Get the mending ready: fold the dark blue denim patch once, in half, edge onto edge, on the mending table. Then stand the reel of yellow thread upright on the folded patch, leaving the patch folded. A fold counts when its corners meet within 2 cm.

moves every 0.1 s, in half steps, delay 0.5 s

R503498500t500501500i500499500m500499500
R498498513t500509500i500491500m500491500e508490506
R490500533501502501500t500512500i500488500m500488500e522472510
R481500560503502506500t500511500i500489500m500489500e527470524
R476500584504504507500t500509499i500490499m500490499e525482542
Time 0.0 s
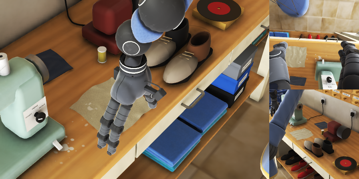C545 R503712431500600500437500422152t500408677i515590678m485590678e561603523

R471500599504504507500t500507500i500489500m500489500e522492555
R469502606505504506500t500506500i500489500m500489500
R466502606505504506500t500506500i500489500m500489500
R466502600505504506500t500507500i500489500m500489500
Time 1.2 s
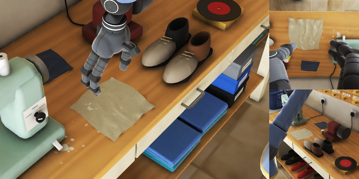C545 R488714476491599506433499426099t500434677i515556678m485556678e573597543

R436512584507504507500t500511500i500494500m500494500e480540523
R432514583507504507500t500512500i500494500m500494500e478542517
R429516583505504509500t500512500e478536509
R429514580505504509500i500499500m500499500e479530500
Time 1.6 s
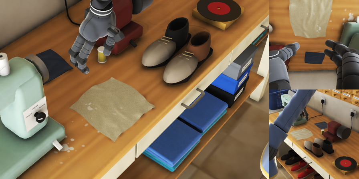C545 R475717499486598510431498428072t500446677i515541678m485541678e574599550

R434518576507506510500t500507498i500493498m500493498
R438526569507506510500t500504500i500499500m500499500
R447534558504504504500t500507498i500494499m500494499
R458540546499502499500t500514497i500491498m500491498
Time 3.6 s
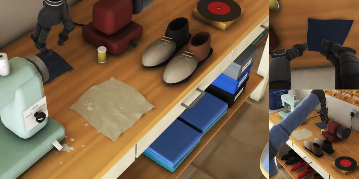C545 R440743544489599508426498433037t500469676i515529678m485529678e557630553

R503512497
R501514499
R501514499
R501510499
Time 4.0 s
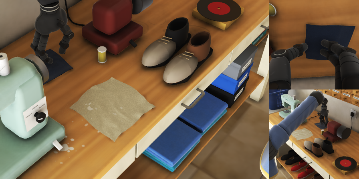C545 R440750542499600501426500433037t500469676i515529678m485529678e552637548

hold
hold
hold
hold
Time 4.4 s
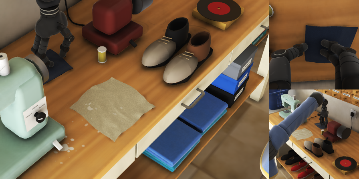C545 R441754541500600500426500433037t500469676i515529678m485529678e550640548

hold
R503496497
hold
hold
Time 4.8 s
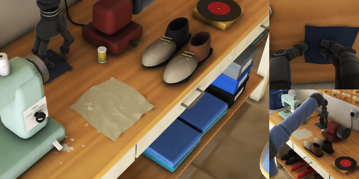C545 R441755541500600500426500433037t500469676i515529678m485529678e550641548

hold
hold
R503500497
R503502497
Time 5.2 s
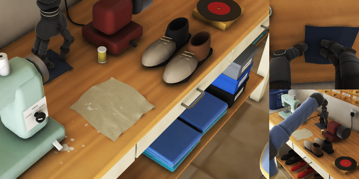C545 R441755541500600500426500433037t500469676i515529678m485529678e550641548

R501502499
hold
hold
hold
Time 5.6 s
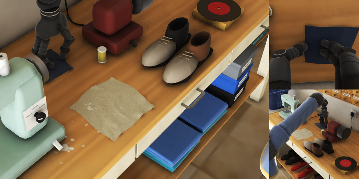C545 R441754541500600500426500433037t500469676i515529678m485529678e550641548

R503500497
R501502499
R501502499
hold
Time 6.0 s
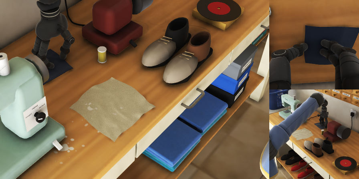C545 R441755541500600500426500433037t500469676i515529678m485529678e550641549

hold
R501502499
hold
R503502497
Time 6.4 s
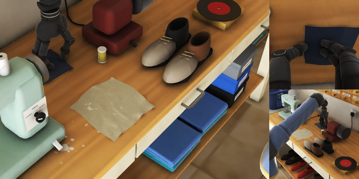C545 R441756541500600500426500433037t500469676i515529678m485529678e550642549

hold
Ri500501501m500501501
Rt500499501
Rt500503501i500497501m500497501
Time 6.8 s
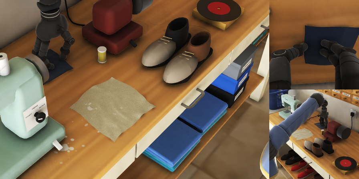C545 R441756541500600500426500433037t500469676i515529678m485529678e550642549

Rt500504500i500496500m500496500
Rt500505500i500495500m500495500
Rt500506500i500495500m500495500
Rt500505500i500495500m500495500
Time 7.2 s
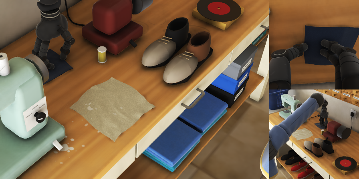C545 R441756541500600500426500433037t500469676i515529678m485529678e550642549

Rt500505500i500495500m500495500
Rt500505500i500495500m500495500
Rt500505500i500495500m500495500
Rt500505500i500495500m500495500
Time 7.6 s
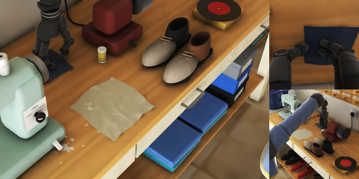C545 R441756541500600500426500433032t500472677i515526678m485527678e550642549

Rt500505500i500495500m500495500
Rt500505500i500495500m500495500
Rt500505500i500496500m500495500
Rt500505500i500496500m500495500
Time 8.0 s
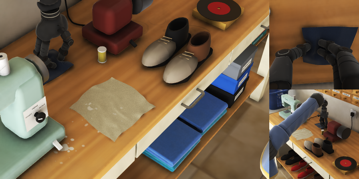C545 R441756541500600500426500433019t500479677i515520678m485521678e550642549

Rt500505500i500496500m500495500
Rt500505500i500496500m500496500
Rt500504500i500496500m500496500
Rt500504500i500496500m500496500
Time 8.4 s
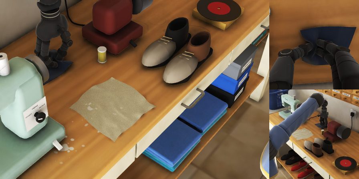C545 R441756541500600500426500433008t500485676i515515678m485515678e550642549

Rt500505500i500495500m500495500
R500504497t500501500i500495500m500495500
Ri500494500m500494500
Rt500503499i500496499m500498499
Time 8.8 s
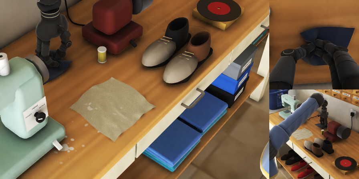C545 R441756541500600500426500433000t500490676i515511678m485510678e550642549

Rt500513494i500491496m500491496
Rt500524488i500484491m500484491
Rt500531483i500478488m500477488
Rt500530483
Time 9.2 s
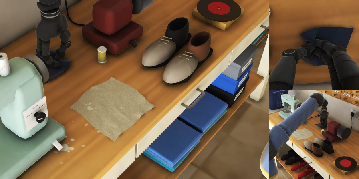C545 R441756541500600500426500433000t500490678i515509679m485508679e550642549

Ri500479489
hold
hold
R514486495500494500500e507484505
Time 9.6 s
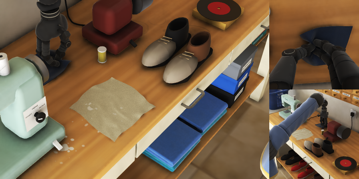C545 R441756541500600500426500433000t500491677i515507678m485507678e550642548

R527466494500486500500
R540446494500480500500
R546436494500476500500
R547432493500474500500
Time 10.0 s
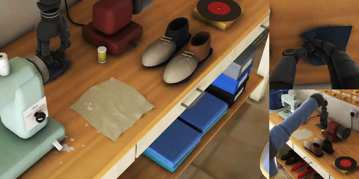C545 R441756541500600500426500433000t500492677i515507678m485507678e550642548

R547432493500474500500
R546434491499474499500e535442509
R544434492499476499500
R539442489499478499500
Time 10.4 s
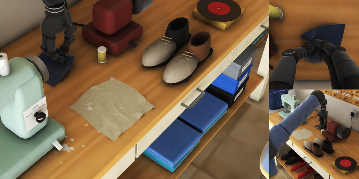C545 R446749540500600500433500426000t500492677i515507678m485507678e554634552

R532454485499480499500
R513484472500486497500
R495508464
R485526457
